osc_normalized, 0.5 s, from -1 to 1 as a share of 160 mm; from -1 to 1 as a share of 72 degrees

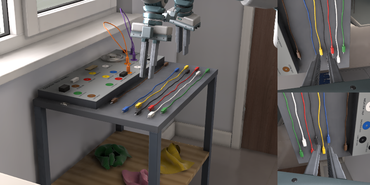R 517 -193 879, 8 -27 -96, 96 -25 15, 19. L 512 166 888, 0 22 -97, -100 0 0, 19. Base. Camera -82 1503 1394, 39 -84 -36, -90 -43 1

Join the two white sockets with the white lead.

[-0.271, -0.039, -0.156, -0.245, 0.109, 0.108, 0.71, -0.237, 0.324, -0.200, 0.259, 0.001, 0.002, 0.71, 0.000, 0.000, 0.000]
